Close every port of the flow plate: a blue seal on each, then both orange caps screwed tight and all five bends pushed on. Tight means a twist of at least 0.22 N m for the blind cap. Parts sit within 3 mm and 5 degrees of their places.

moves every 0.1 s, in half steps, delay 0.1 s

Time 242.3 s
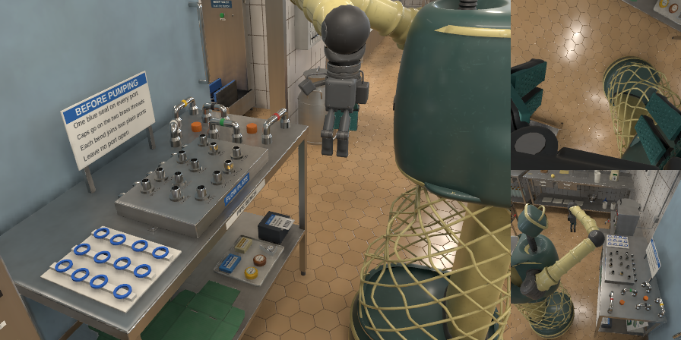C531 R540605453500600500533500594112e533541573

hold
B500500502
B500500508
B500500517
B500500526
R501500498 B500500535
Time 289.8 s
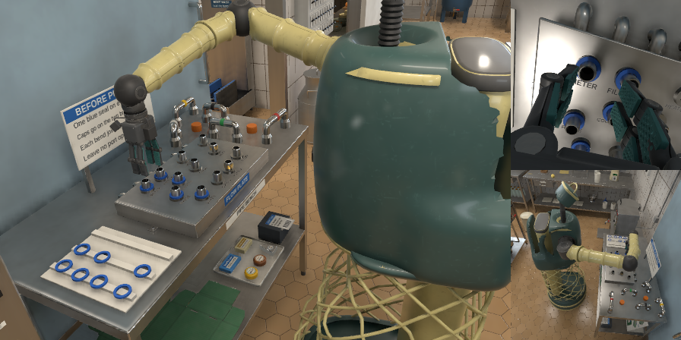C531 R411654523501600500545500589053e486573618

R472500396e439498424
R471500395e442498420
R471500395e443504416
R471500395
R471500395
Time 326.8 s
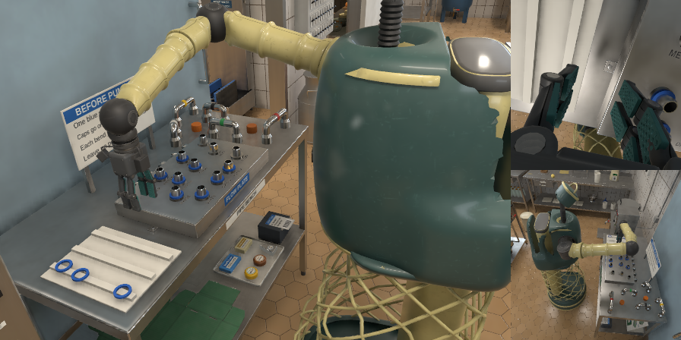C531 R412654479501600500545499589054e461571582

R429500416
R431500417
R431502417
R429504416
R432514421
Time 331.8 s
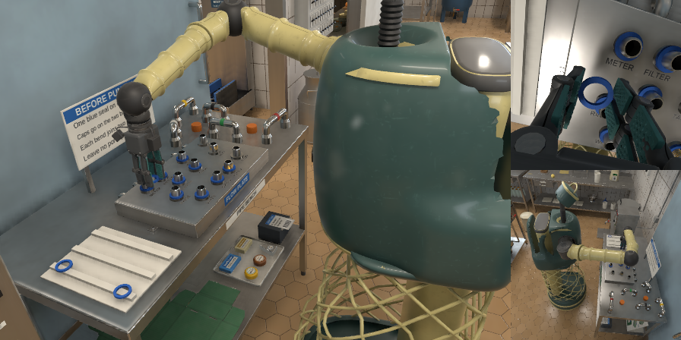C531 R419654512500600500545501589038e481570612

R554502599e581506578
R553502601e586508576
R553502601e591508573
R553502601e595510568
R552500599e596512562
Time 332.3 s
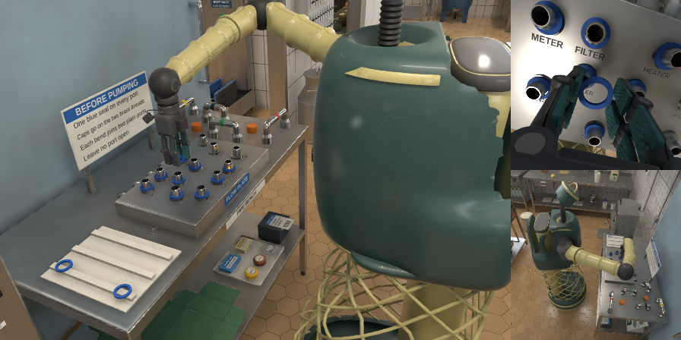C531 R435654542500600499545501589038e510573637

R552500599e601516559
R554500599e603520553
R553502601
R551510596
R546520585
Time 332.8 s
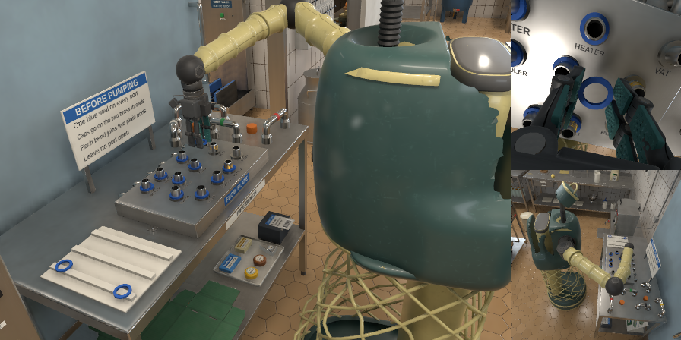C531 R450654569500600499545501589038e539578651

R530532555
R512534522
R503524505
hold
hold
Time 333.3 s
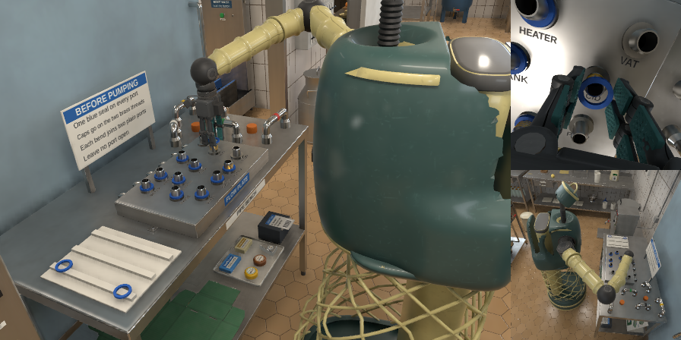C531 R455661578500600500545500589038e547581654

hold
hold
R499500498
R497500495
hold
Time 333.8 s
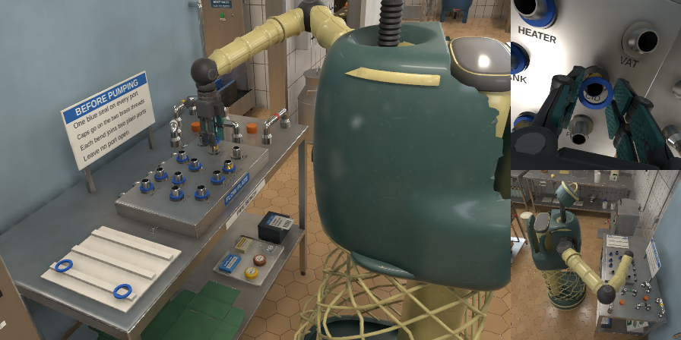C531 R455661578500600500545500589038e546581653

hold
hold
R498506499
R498512499
R500522500
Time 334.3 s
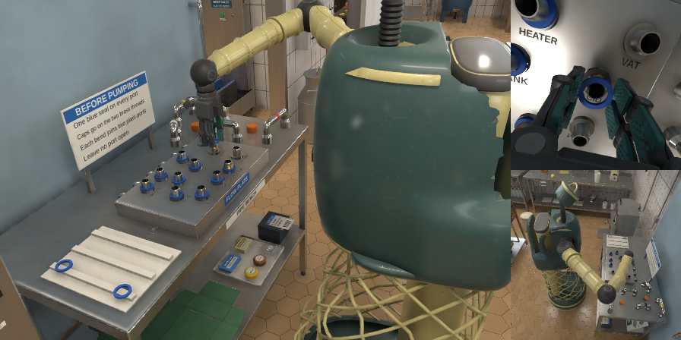C531 R455662578500600500545500589038e546581653

R502528501
R502528501
R501522498500500500510
hold
R501502498
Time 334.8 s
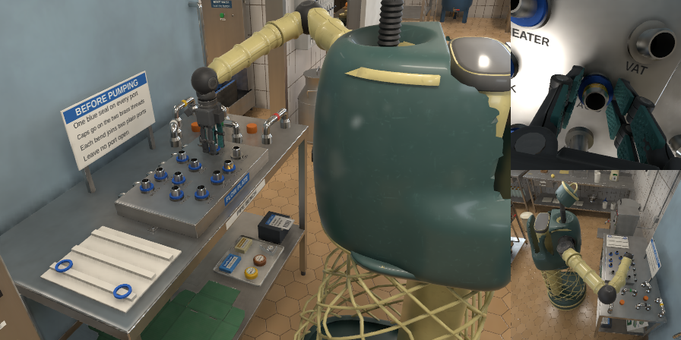C531 R455668578500600500545500589049e545583653

hold
R500500500
hold
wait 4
R500498500
R502498501
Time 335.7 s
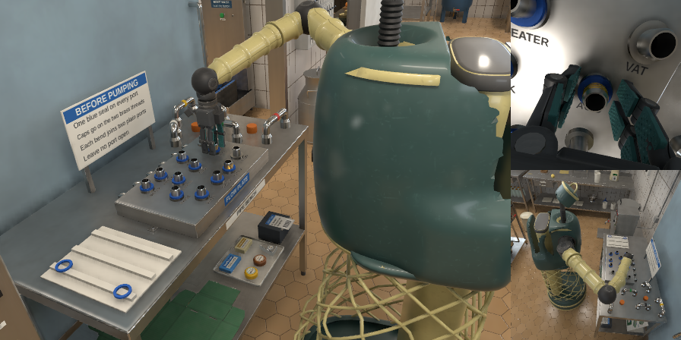C531 R455668578500600500545500589049e545583653

hold
hold
hold
R499484498e502500501
R497464495e504494501
R490442485e493480496
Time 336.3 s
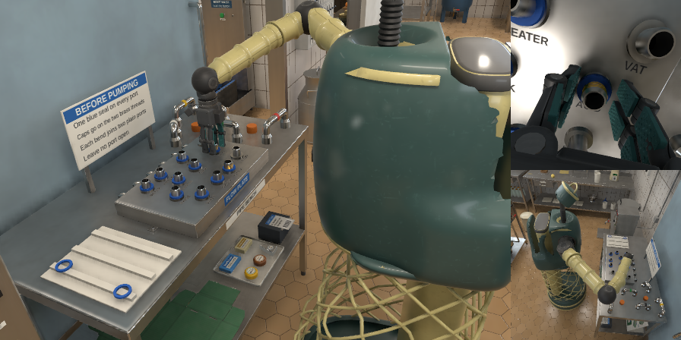C531 R455666578500600500545500589049e545583653

R480430469500500500505e474470488
R463448443e438468476
R447474420e408468464
R441494412e396480457
R439498409
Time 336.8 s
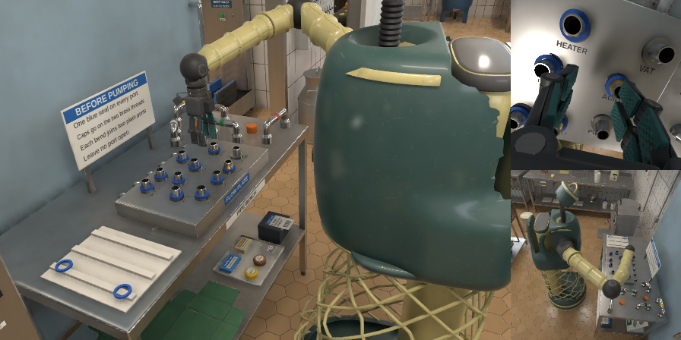C531 R446654565500600500545500589054e527575646

R441500412
R441500410
R439500409
R440500407e409496435
R442500408e414500433
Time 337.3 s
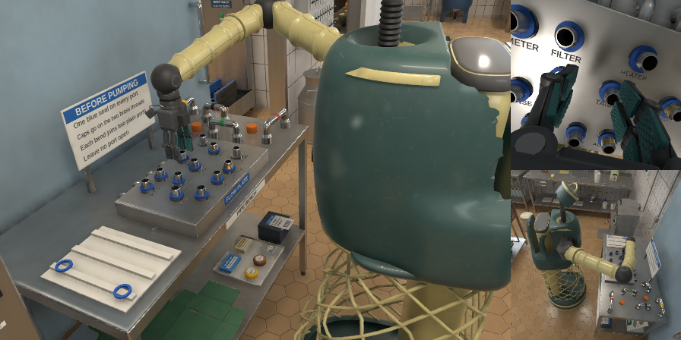C531 R431654544501600500545499589054e506572634

R441500410e419500430
R441500410
R442500414
R442500414
R441500412
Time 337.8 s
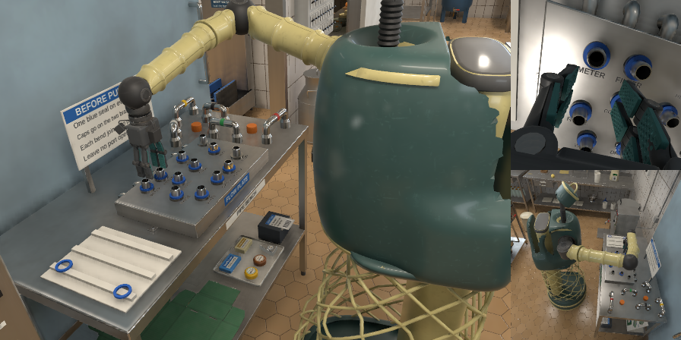C531 R415654520501600500545499589054e483571615

R441500412
R441500412
R442500414e445516417
R441500412
R441502412
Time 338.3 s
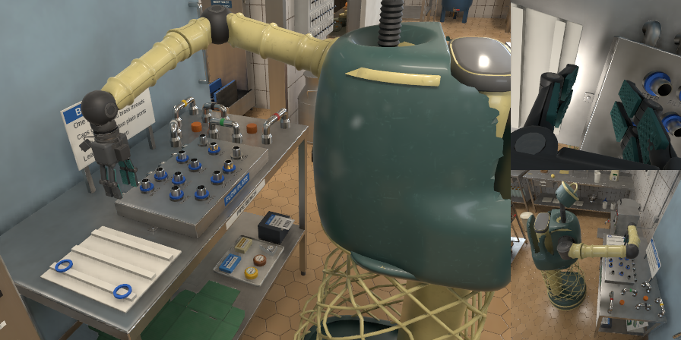C531 R397654494501600500545499589054e463574587

R441500412
R442500414
R442500414
R442500414
R441504412
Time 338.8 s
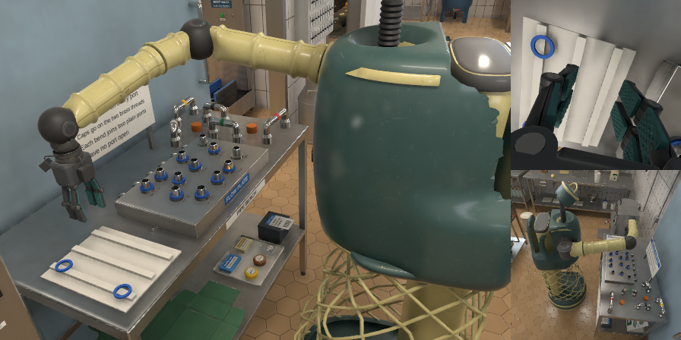C531 R381654470501600500545499589054e452577560

R443518416
R450536429
R471564458
R489582486
R498574501
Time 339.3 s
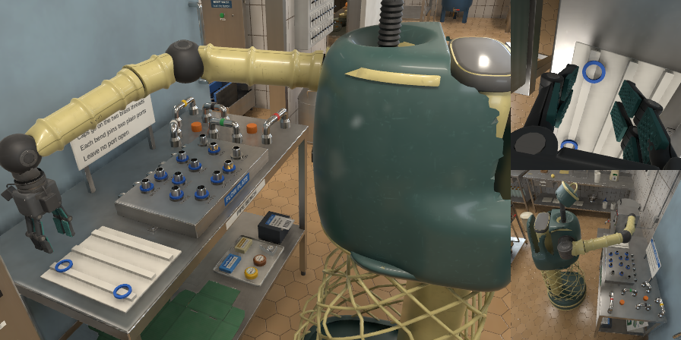C531 R369664452501600500545499589054e447588540

R499548502
R502522499
R502506501
R499500504
R499500504
